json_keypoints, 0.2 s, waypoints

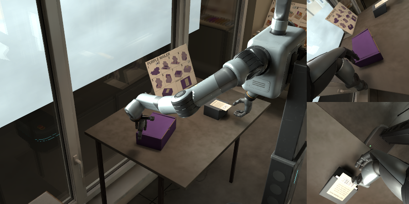R 298 -280 94, 85 -4 -53, -52 2 -85, 31, tips 17 23 123, 26 71 125, 6 70 125, -15 71 121. L 555 316 148, -2 6 -100, -48 88 6, 77, tips 17 0 124, 28 -93 125, 6 -93 125, -17 -93 121. Camera -403 1477 1263, 51 -68 -53, -80 -60 0
{"right": {"points": [195.8, -275.6, 157.1, 311.1, -280.8, 115.7, 284.5, -279.7, 72.5], "thumb": [17.1, 23.2, 123.4], "index": [25.7, 70.6, 124.6], "middle": [5.6, 70.3, 125.1], "ring": [-14.8, 71.3, 121.1]}, "left": {"points": [556.8, 308.9, 267.8, 531.4, 358.9, 151.0, 577.7, 273.3, 145.0], "thumb": [16.6, 0.5, 123.6], "index": [27.8, -93.4, 124.7], "middle": [5.6, -93.5, 125.0], "ring": [-16.8, -93.4, 121.2]}}

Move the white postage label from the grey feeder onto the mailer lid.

{"right": {"points": [203.1, -275.2, 154.0, 318.5, -280.4, 112.8, 291.6, -279.3, 69.2], "thumb": [17.3, 22.6, 123.6], "index": [25.3, 70.8, 124.7], "ring": [-15.0, 71.8, 121.2]}, "left": {"points": [556.7, 309.1, 267.7, 531.5, 359.0, 150.9, 577.7, 273.7, 145.0], "thumb": [16.7, 0.4, 123.6], "index": [27.7, -92.8, 124.5], "middle": [5.6, -93.6, 125.0], "ring": [-16.4, -93.6, 121.2]}}
